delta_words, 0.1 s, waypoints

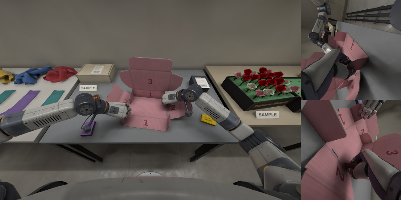R 112 541 431, 4 89 46, -100 3 4, 0, tips 16 39 124, 21 51 126, 4 49 124, -12 47 122, -28 49 109. L -149 505 326, 8 84 54, -97 -6 23, 2, tips 15 -37 125, 21 -54 126, 4 -54 126, -13 -60 121, -28 -59 109. Base. Head 0 50. Camera 562, 0 76 65, 100 0 0

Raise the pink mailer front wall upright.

R right 4 down 21 near 2 tipnear 2 tipright 1 open 1t506540476i497476488m501492495r501496498l500500500 L down 2 away 3 tipaway 0 close 2t501492498i500506498m500502500r500510500l500509500 B500499500 E499500
